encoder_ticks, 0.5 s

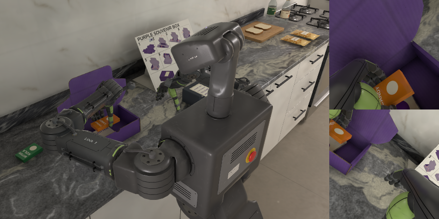R joints 46 51 -33 137 48 -106 57, 410 -220 1045, 0 0 -100, 100 -3 0, 96, tips 15 -12 123, 21 106 124, 4 106 125, -12 107 122, -28 104 102. L joints 87 18 -91 89 53 -75 73, 560 0 994, -2 0 -100, -100 7 2, 50, tips 14 -11 124, 21 -76 125, 4 -76 125, -12 -76 122, -28 -72 109. Torso joints 463. Base. Camera -331 567 1759, 57 -59 -57, -72 -70 0
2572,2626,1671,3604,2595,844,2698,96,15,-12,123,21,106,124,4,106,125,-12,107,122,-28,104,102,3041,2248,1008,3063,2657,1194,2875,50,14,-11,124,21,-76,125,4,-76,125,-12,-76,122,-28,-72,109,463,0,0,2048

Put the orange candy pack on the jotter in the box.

2571,2627,1672,3604,2596,844,2698,96,15,-12,123,21,106,124,4,106,125,-12,107,122,-28,105,102,2978,2237,979,3037,2590,1240,2900,35,15,-30,122,20,-65,124,4,-71,124,-13,-74,121,-28,-72,109,462,0,0,2048
